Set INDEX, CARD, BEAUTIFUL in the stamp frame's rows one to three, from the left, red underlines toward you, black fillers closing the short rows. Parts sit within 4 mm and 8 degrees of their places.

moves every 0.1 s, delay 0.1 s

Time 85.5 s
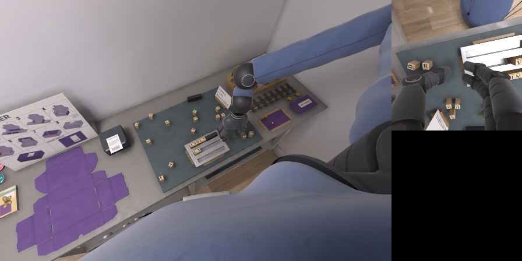C561 R544699354500600498401500486024t500476677i515523678m485523678e636561366 E481560

R523499507501540499500e528498478
R524498507501540500500e527498475
R524499507501540500500e527498475
R523500506501538500500e522499477
R519502505501533500500
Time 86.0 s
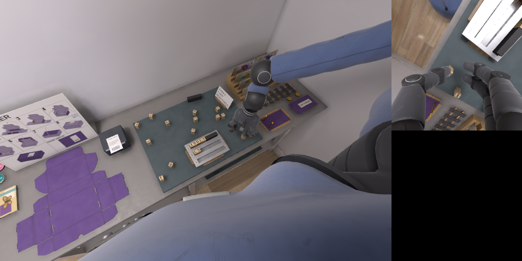C561 R557700359500600499418501557024t500476677i515523678m485523678e649560354 E481560

R514504504501525500500
R507505502501514500500
R503503500500506500500
R500501499
hold
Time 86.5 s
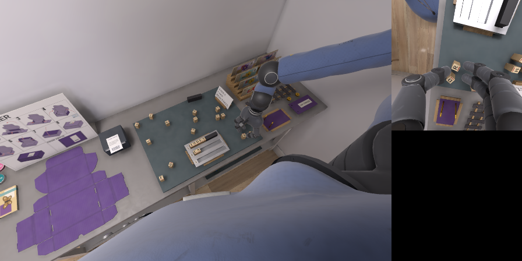C561 R563702360500600499440500580024t500476677i515523678m485523678e655561348 E481560

hold
hold
R500503497
R500507496500501500500
R500512497
R500515498t500504500i500497500m500495500
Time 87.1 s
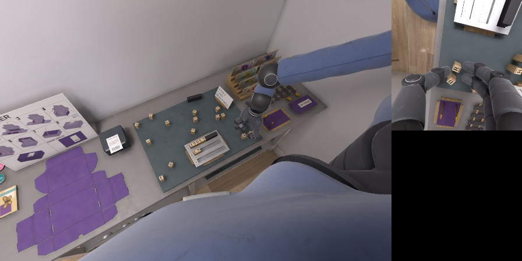C561 R563704360500600499441500580024t500476677i515523678m485523678e655562349 E481560

R500515499t500505500i500496500m500494500
R499512499501500500500t500505500i500496500e495504503
R499507499t500505500i500496500m500494500
R499503499t500501500i500496500m500499499
Rt500499500i500496500m500499499
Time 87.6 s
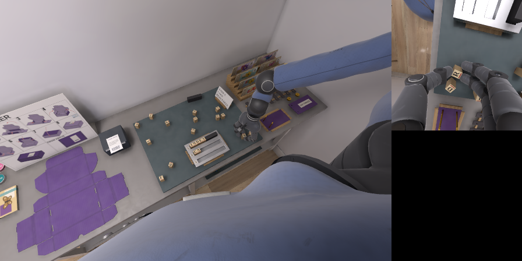C561 R563712360500600500441500581015t500481677i515519678m485518679e652565351 E481560

Ri500496500
Ri500496501
Ri500496500
Ri500495500
R499498499i500494500
